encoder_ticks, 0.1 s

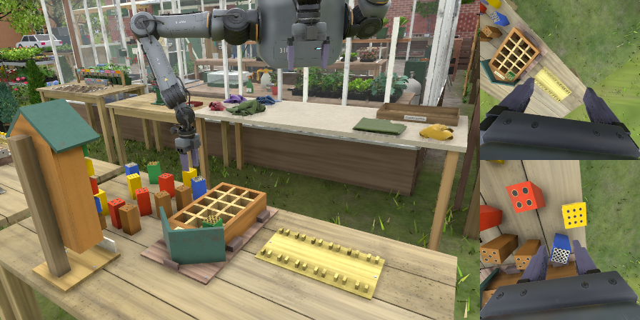R joints 40 98 -101 124 -31 -23 48, 150 -459 142, 1 0 -100, -80 59 0, 48. L joints 143 4 -110 117 -50 40 -152, 318 -40 527, 0 0 -100, 0 100 0, 94. Torso joints 735. Base. Camera 1383 -300 657, -93 3 -38, 5 100 -5
2500,3164,894,3459,1697,1782,2596,48,3680,2097,802,3380,1482,2508,323,94,735,0,0,2048

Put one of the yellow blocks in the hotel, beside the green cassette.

2510,3207,797,3464,1792,1786,2525,48,3681,2097,802,3379,1482,2509,322,94,734,0,0,2048
